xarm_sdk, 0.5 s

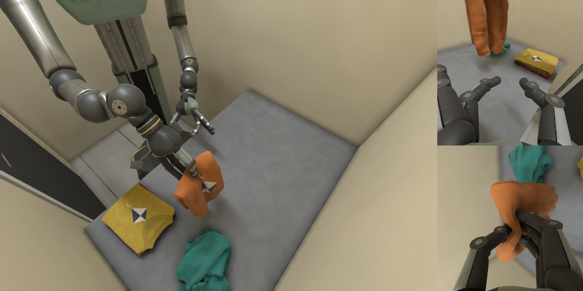R 708 63 292, 56 36 -74, -62 -41 -67, 6, tips 0 -4 144, 23 17 145, 0 21 147, -23 13 146. L 462 103 154, 87 -39 -30, -41 -91 0, 32, tips 0 26 145, 23 -102 129, 0 -24 146, -23 -103 129. Base. Camera 975 35 785, -53 21 -82, 39 92 -2
right.set_servo_cartesian([707.7, 63.0, 291.6, -138.0, -0.1, -57.0])
right.set_gripper_position(44)
right.move_thumb(0.0, -3.7, 143.9)
right.move_index(23.0, 16.6, 144.8)
right.move_middle(0.0, 20.5, 147.5)
right.move_ring(-23.0, 13.4, 145.9)
left.set_servo_cartesian([461.9, 102.9, 153.9, -179.5, -72.4, -24.7])
left.set_gripper_position(217)
left.move_thumb(0.0, 25.7, 145.0)
left.move_index(23.0, -102.4, 129.3)
left.move_middle(0.0, -24.2, 146.5)
left.move_ring(-23.0, -103.1, 128.7)
base.move(0.0, 0.0, 0.0)

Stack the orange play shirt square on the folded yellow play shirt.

right.set_servo_cartesian([718.1, 27.1, 290.0, -138.7, -0.3, -57.0])
right.set_gripper_position(1)
right.move_thumb(0.0, 8.2, 137.7)
right.move_index(23.0, 14.5, 144.0)
right.move_middle(0.0, 8.7, 143.8)
right.move_ring(-23.0, 7.8, 143.4)
left.set_servo_cartesian([461.7, 102.9, 154.0, -179.5, -72.4, -24.7])
left.set_gripper_position(218)
left.move_thumb(0.0, 26.5, 144.9)
left.move_index(23.0, -102.2, 129.5)
left.move_middle(0.0, -24.2, 146.6)
left.move_ring(-23.0, -103.3, 128.6)
base.move(0.1, -0.1, 0.0)
